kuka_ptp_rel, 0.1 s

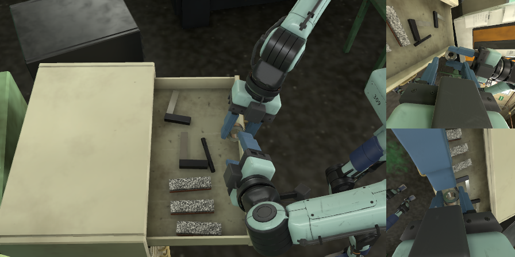R joints -7 41 25 82 -49 51 -26, 528 1 151, 34 13 -93, 91 -30 29, 39. L joints 11 55 15 50 32 82 -37, 539 63 179, -8 -90 -43, -39 -37 84, 58. Torso joints 333. Camera 724 465 880, -12 -56 -82, -98 21 0

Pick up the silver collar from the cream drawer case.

R: GRIP(28.8)
L: PTP_REL {A1 -0.40, A2 -0.09, A3 0.17, A4 1.88, A5 0.15, A6 -1.87, A7 -0.56}
